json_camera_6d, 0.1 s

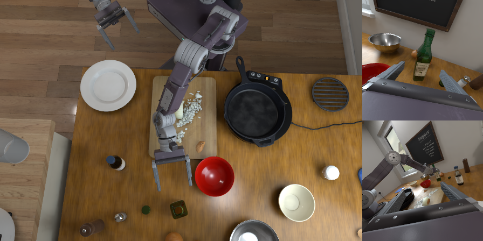R -228 -331 1073, 52 84 -16, -84 54 6, 110. L -25 248 1031, 15 98 16, -99 16 -5, 110. Camera 1224, 1 -27 -96
{"right": {"position": [-0.228, -0.331, 1.073], "rotation": [-0.137, -0.103, -0.985, -0.841, 0.538, 0.061], "gripper": 0.110}, "left": {"position": [-0.025, 0.248, 1.031], "rotation": [0.074, 0.154, -0.985, -0.986, 0.156, -0.050], "gripper": 0.110}}

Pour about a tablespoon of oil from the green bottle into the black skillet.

{"right": {"position": [-0.228, -0.331, 1.073], "rotation": [-0.136, -0.104, -0.985, -0.841, 0.538, 0.060], "gripper": 0.110}, "left": {"position": [-0.023, 0.260, 1.033], "rotation": [0.074, 0.154, -0.985, -0.986, 0.157, -0.050], "gripper": 0.106}}
